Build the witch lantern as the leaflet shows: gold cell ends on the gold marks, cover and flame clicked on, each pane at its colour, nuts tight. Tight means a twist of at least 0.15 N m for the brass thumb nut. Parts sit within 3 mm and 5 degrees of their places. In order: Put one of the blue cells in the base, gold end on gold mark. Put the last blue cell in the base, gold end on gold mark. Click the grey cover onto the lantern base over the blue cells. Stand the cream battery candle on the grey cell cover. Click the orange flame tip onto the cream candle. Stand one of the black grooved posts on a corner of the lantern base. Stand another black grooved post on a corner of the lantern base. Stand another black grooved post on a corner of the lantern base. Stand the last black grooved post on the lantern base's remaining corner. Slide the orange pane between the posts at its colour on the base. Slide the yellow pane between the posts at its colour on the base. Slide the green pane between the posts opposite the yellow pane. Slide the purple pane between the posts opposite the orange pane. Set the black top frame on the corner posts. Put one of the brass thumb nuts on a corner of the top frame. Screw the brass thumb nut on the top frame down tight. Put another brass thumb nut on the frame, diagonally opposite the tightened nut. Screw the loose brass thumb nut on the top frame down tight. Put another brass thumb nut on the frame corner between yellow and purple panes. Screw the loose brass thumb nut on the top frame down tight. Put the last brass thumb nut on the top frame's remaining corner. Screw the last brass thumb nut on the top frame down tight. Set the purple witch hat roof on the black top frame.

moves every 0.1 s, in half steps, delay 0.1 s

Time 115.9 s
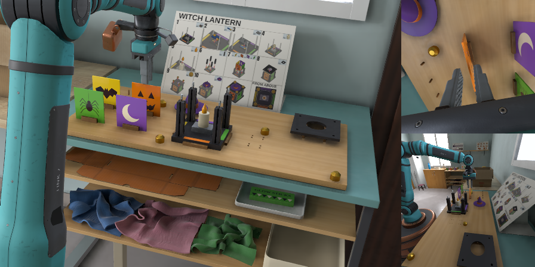C526 R466622576501600504470504405019

R499542499
R499534499
R500520497
hold
hold
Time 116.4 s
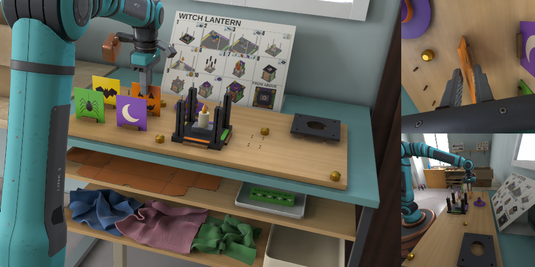C526 R466630576501600504470504405019

hold
R501498499500500500482
hold
hold
hold
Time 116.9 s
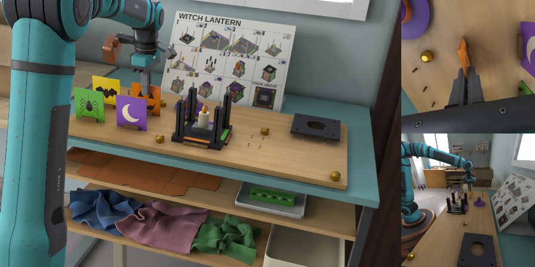C526 R466630576501600504471504405002

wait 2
R500472497
R503444494
R513408482
R529388465
R548384444
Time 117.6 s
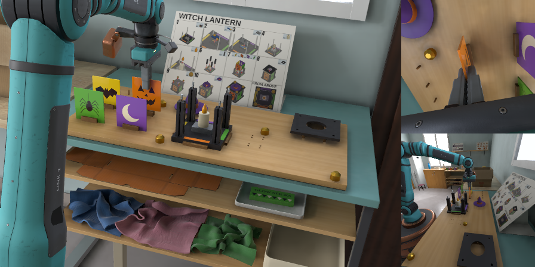C526 R467624576501600504471504405002

R566392425497500500500
R578408411
R586420402496500502500
R588430399
R591434396496500502500
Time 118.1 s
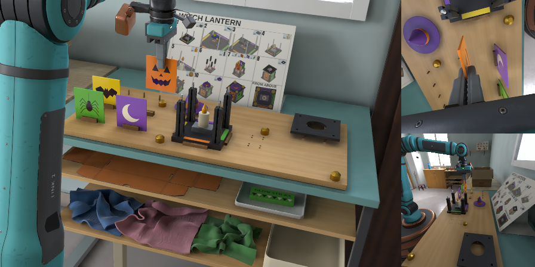C526 R479604562501600503471503404002

R594444393
R595454392496500499500
R590480398496500499500
R579506410
R555530436
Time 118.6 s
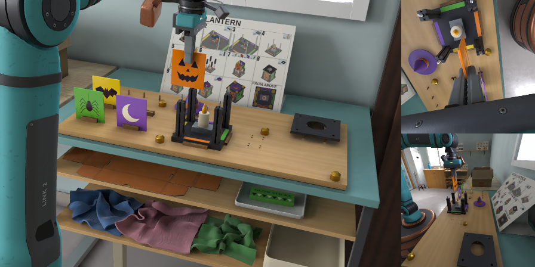C526 R498593541500600502471502404002

R531540463
R512532484
hold
hold
hold
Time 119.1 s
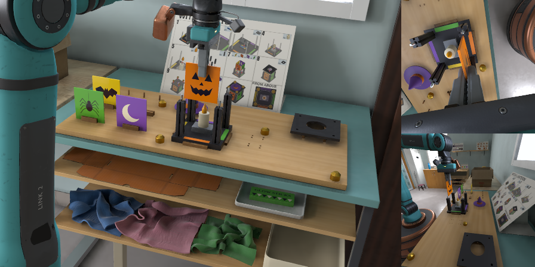C526 R505599533500600500471500404002

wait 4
R497498500
hold
hold
hold
R499504499
R498512496
R498518496
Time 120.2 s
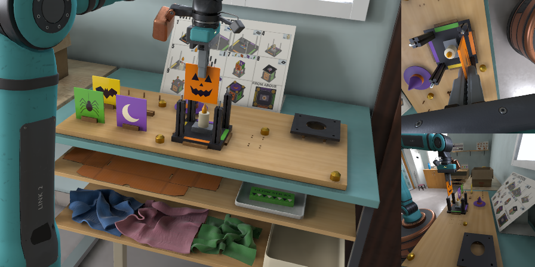C526 R505599533500600500471500404002

R499516499
R499510499
hold
hold
hold
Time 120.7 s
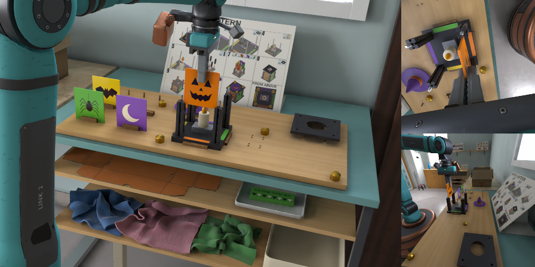C526 R505603533500600500471500404002

R499522499
R499546499
R499578499
R499594499
R499596499
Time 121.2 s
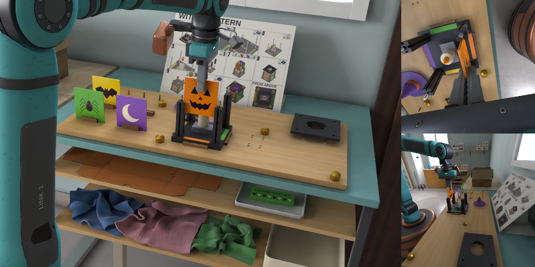C526 R505611533500600500471500404002

R499584499
R499562499
R499542499
R499524499
hold
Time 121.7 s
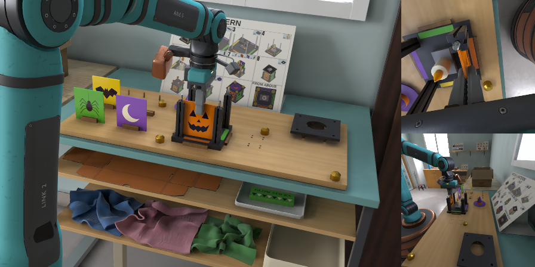C526 R505626533500600500471500404002

hold
hold
R499500499499500501512
hold
hold
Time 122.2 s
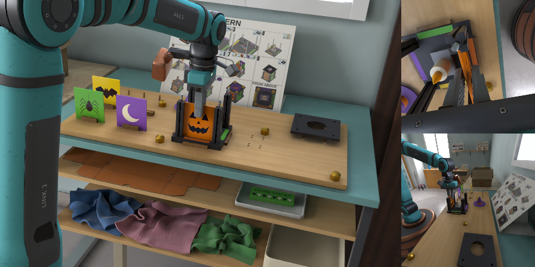C526 R505627533500600500471500404014

hold
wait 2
R499474499
R494448503
R479416514
R459402528501500499500
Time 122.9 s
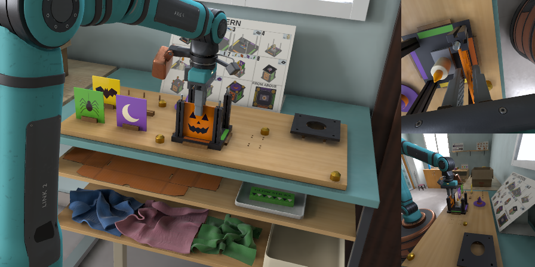C526 R505624534499600500471500404014

R432412549
R410434564
R395466577
R388490585503500500500
R385508585
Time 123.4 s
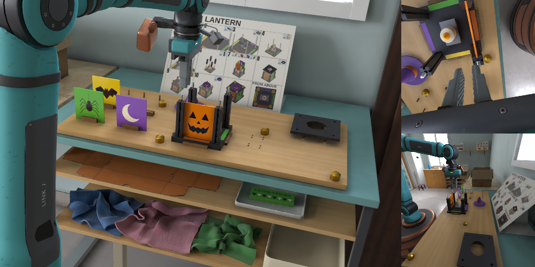C526 R492609543500600500471500404014

R384518587503500500504
R384522584
R384524587503500500500
R384526587
R385526585
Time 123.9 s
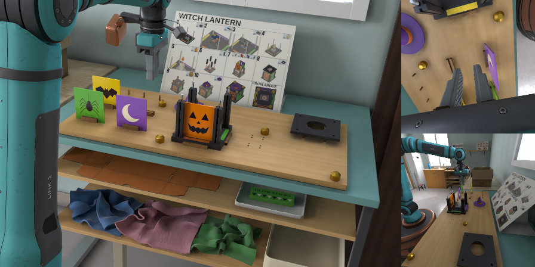C526 R469612560501600501471501404018

R385526585
R387524584504500501500
R392524580
R402520573
R421516558
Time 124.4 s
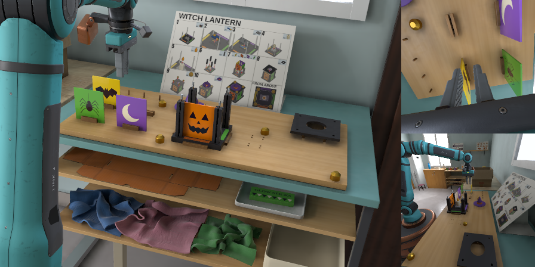C526 R446617578501600502470503405018

R443512543
R466506523
hold
R496498502
hold
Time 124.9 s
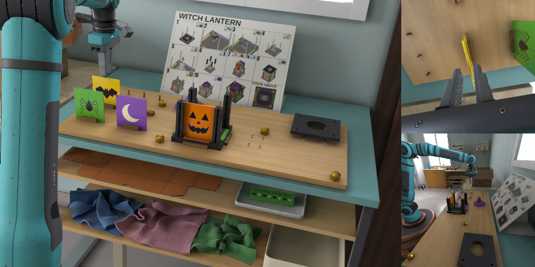C526 R435620586501600503471503404018

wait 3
R503496497
hold
hold
R503512494501500499500
R503528494
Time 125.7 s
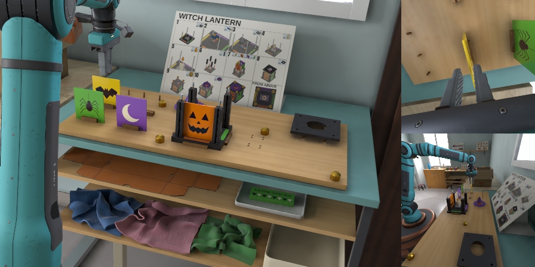C526 R435620586501600503471503404018

R503542494
R501548496
R501544496
R500534497
hold
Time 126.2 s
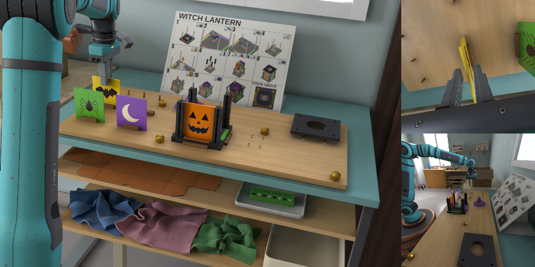C526 R435628586502600503471504405018

R501506499503498500500
hold
hold
R503498497500500500500
hold
R501498499500500500482
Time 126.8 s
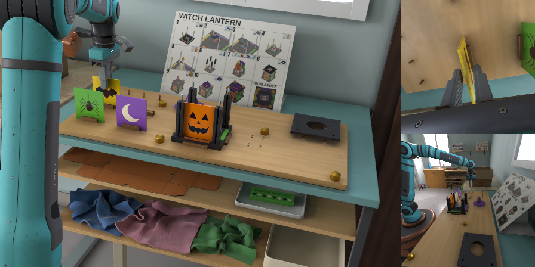C526 R435630586502600505471505404018

hold
hold
hold
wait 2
R501474496
R505448494500504500500
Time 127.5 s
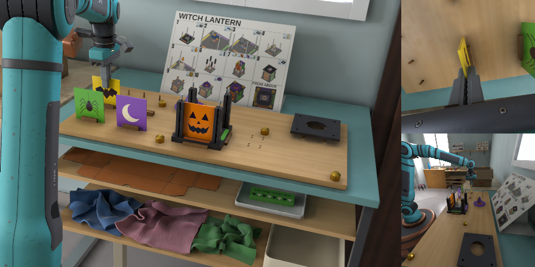C526 R435630586502600504471505404002

R523416483500518500500
R547398469499534501500
R574400454499554501500
R592408443499566501500
R607424435497576500500
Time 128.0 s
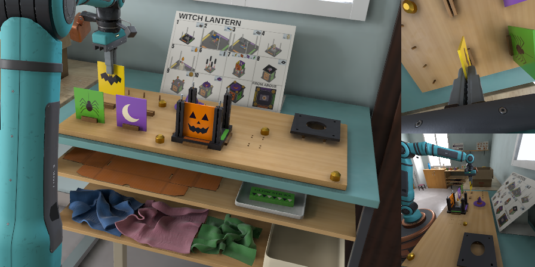C526 R441616582502600504457504410002

R613434432497582500500
R617442428497586500500
R618446426499586501500
R619448425500586500500
R619450425500586500500
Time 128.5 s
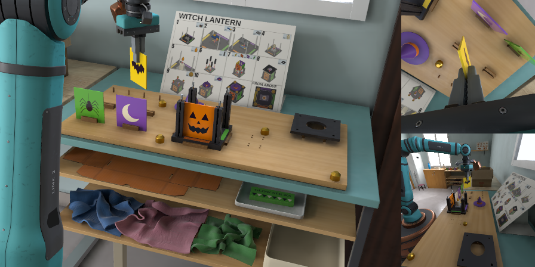C526 R463603569502600501415502447002

R621454426499588501500
R620460427499588501500
R614478431499584501500
R600498437500574500500
R571518454499554499500
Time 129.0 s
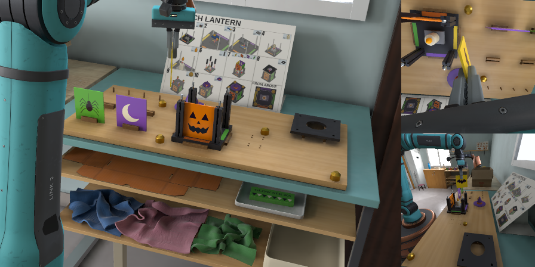C526 R487595555500600500400500505002

R544528472499532499500
R519526488
hold
hold
hold
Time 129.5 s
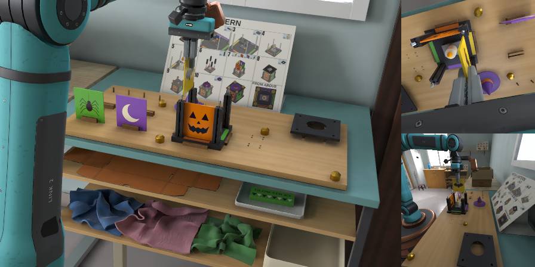C526 R497599549500600499404500529002

hold
hold
R499498499
R496498499
hold
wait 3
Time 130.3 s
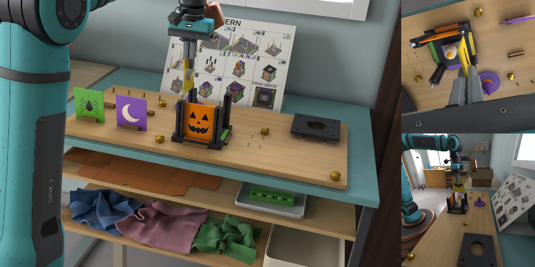C526 R496599549500600499404500529002

R499506499
R499512499
R499518499
R499518499
R499512499
hold
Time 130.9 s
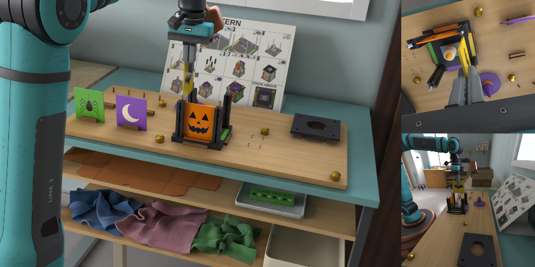C526 R496602549500600499404500529002

hold
hold
R499520499
R499546499
R499578499
R499596499
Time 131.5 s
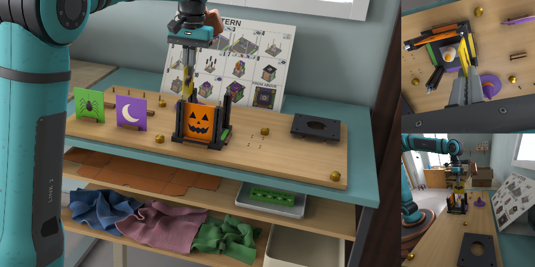C526 R496605549500600499404500529002

R499596499
R500584497
R500562497
R500542497
R499524499
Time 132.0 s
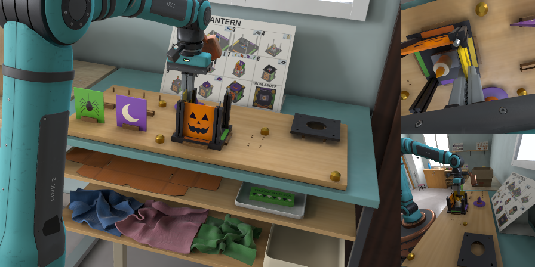C526 R496623549500600499404500529002

hold
hold
hold
hold
R499498499500500500512
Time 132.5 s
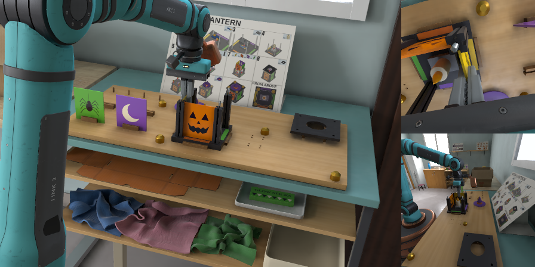C526 R496626549500600499404501529002

hold
hold
hold
hold
hold
R501476499
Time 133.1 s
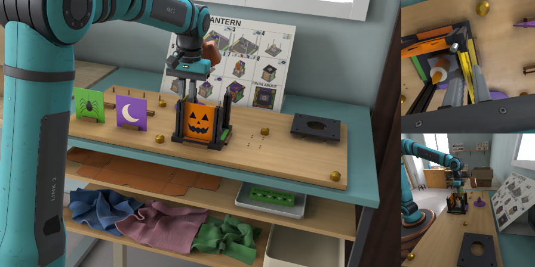C526 R496626549500600499404501529014

R499450499500502500500
R490414499500506500500
R475394501500516500500
R442402507501536501500
R407430513501558501500
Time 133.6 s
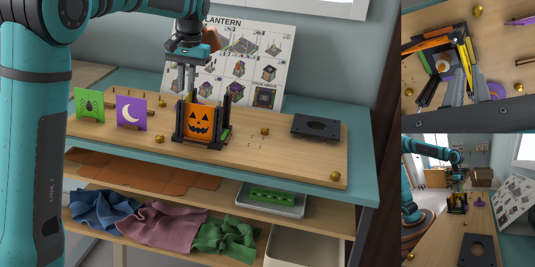C526 R494614550500600499406500534014

R382468517501576501500
R366500519501584501500
R364520520501588501500
R361526520503588503504
R361528520503590503500
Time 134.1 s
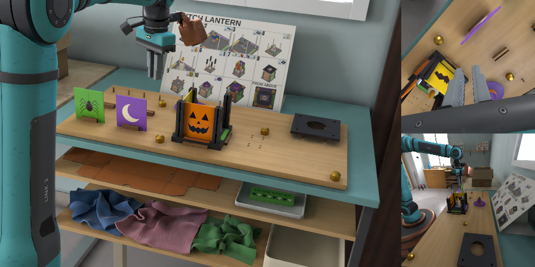C526 R471610553500600501436499577014

R361528520503590503500
R362530518501590501500
R364530520503588500500
R372526519503582500500
R383524516504576501500
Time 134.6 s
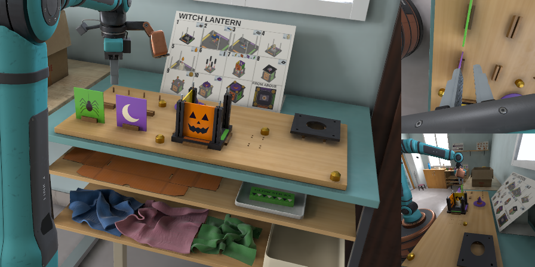C526 R443616557501600503493498600018

R409518512503560503500
R432514509501544501500
R462506506501526501500
R482502502
hold
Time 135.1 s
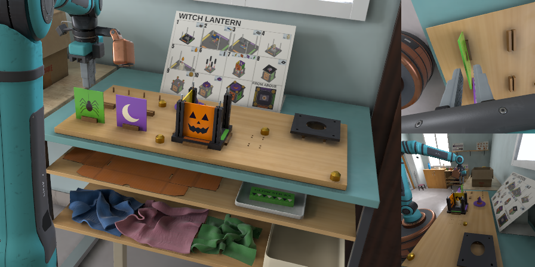C526 R427620560502600504528496596018

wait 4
R503498497
hold
R503496497
R503496497
hold
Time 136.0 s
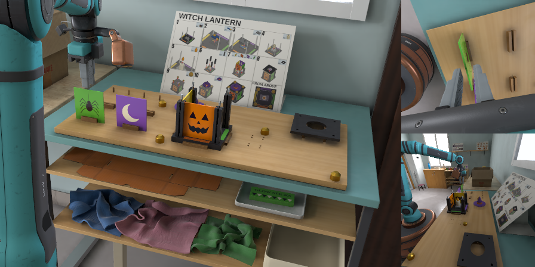C526 R427620560501600504529496596018

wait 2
R500512497
R501528496
R501544496
R501548496
R500542497
